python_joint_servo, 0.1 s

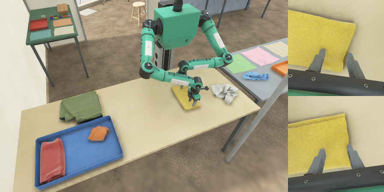R joints 72 25 -97 90 73 -76 -20, 579 -79 827, 0 0 -100, 100 -3 0, 48. L joints 57 10 -92 109 56 -93 7, 367 -70 828, -1 0 -100, -100 3 1, 48. Torso joints 689. Base. Camera 1335 -742 1870, -66 23 -72, 34 94 -2
right.servo_j([1.260, 0.439, -1.690, 1.567, 1.280, -1.322, -0.354])
right.gripper.move(0.048)
left.servo_j([0.986, 0.174, -1.607, 1.896, 0.983, -1.624, 0.115])
left.gripper.move(0.048)
torso.move(0.689)
base.move(0.000, 0.000, 0.000)

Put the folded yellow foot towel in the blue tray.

right.servo_j([1.237, 0.429, -1.697, 1.542, 1.262, -1.302, -0.362])
left.servo_j([0.970, 0.176, -1.622, 1.863, 0.962, -1.594, 0.093])
